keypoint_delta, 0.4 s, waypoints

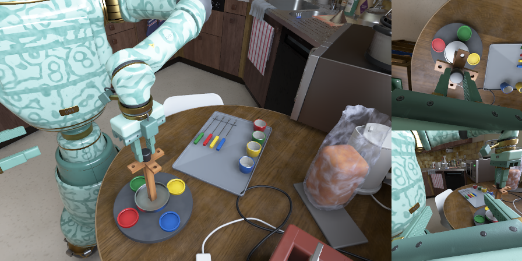R -391 386 420, 72 7 69, 69 -11 -71, 110. L -119 422 422, 1 100 0, 66 0 75, 27. Base. Camera 648, 1 64 77, 100 -1 0

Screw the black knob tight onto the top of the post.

R500500500 L500500499511499466488499533 B500500500
